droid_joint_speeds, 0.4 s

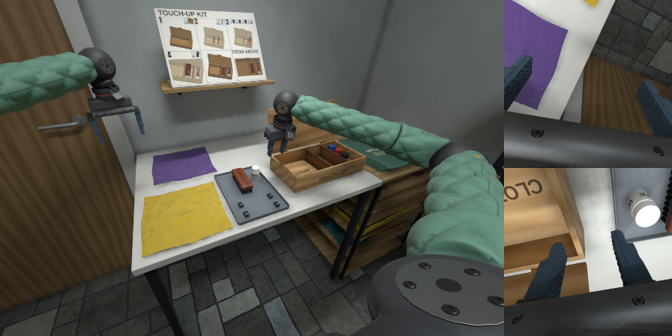R joints 58 79 -49 113 80 -92 39, 681 -559 130, 20 -4 -98, 16 99 0, 48. L joints 101 14 -88 70 98 -97 57, 904 -65 247, 0 0 -100, 0 100 0, 110. Torso joints 542. Base. Head -35 32. Camera 136 -57 522, 69 -48 -54, -57 -82 0

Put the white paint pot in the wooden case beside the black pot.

[0.01, -0.30, -0.04, 0.00, -0.18, -0.09, 0.21, 0.56, 0.00, 0.00, 0.00, 0.01, 0.00, 0.00, 0.01, 0.00, 0.000, 0.000, 0.000, 0.000, 0.00, 0.00]
